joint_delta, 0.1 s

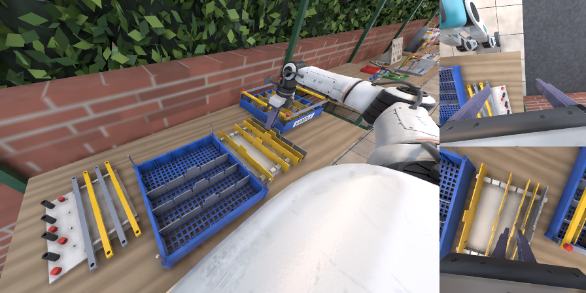R joints 65 80 -63 71 -93 83 -16, 444 -610 131, 12 2 -99, 10 -99 0, 22. L joints 122 78 -97 116 107 -109 41, 350 370 298, 0 0 -100, 0 100 0, 128. Torso joints 387. Base. Head -38 44. Camera 134 -51 559, 56 -45 -70, -62 -78 0

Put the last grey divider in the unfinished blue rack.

R494485505388494478471500 L500499500499500500500500 B500500500
